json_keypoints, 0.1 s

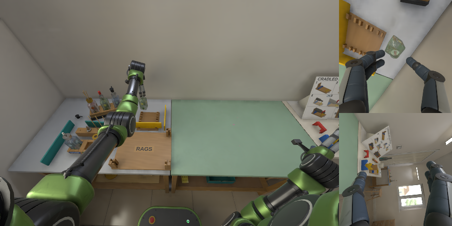R 392 -625 290, 61 -79 4, -2 3 100, 126, tips 0 -75 146, 12 74 147, -12 74 147. L 828 223 156, 0 0 -100, 92 40 0, 46, tips 0 32 145, 12 -31 147, -12 -31 147. Base. Camera 113 1 751, 66 2 -75, 3 -100 0
{"right": {"points": [318.6, -529.9, 285.1, 394.1, -626.6, 216.6, 390.5, -622.5, 362.6], "thumb": [0.0, -74.9, 145.6], "index": [11.5, 73.7, 146.7], "middle": [-11.5, 73.7, 146.7]}, "left": {"points": [827.2, 223.3, 276.0, 858.0, 236.7, 156.1, 797.3, 210.2, 155.8], "thumb": [0.0, 32.2, 145.2], "index": [11.5, -30.7, 146.8], "middle": [-11.5, -31.3, 146.9]}, "base": [0.0, 0.0, 0.000]}

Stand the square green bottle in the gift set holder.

{"right": {"points": [318.6, -529.9, 284.8, 394.0, -626.6, 216.3, 390.6, -622.4, 362.3], "index": [11.5, 73.6, 146.8], "middle": [-11.5, 73.6, 146.8]}, "left": {"points": [828.5, 224.7, 256.1, 858.6, 238.0, 135.9, 797.1, 211.8, 136.2], "thumb": [0.0, 32.7, 145.2], "index": [11.5, -30.0, 146.7], "middle": [-11.5, -31.2, 146.9]}}
